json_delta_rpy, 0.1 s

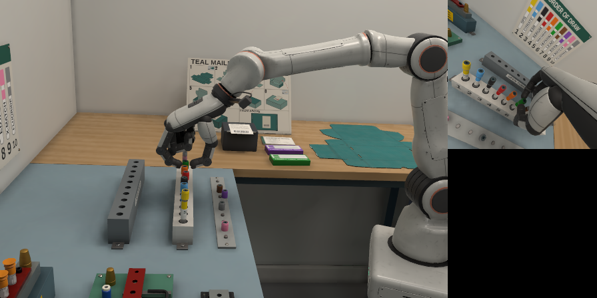R 666 238 100, 4 -1 -100, 92 39 3, 8, tips 25 46 154, 26 85 157, 9 64 89, -14 60 80, -31 59 72. Camera 268 1184 514, 29 -90 -33, -95 -32 6

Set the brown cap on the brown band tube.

{"arm": {"position": {"x": -1.6, "y": -3.0, "z": 8.7}, "grip": 0.09, "middle": {"middle_x": 0.0, "middle_y": 0.1, "middle_z": 2.2}, "ring": {"ring_x": 0.0, "ring_y": 0.7, "ring_z": 2.4}, "little": {"little_x": 0.4, "little_y": -1.7, "little_z": 2.3}}}
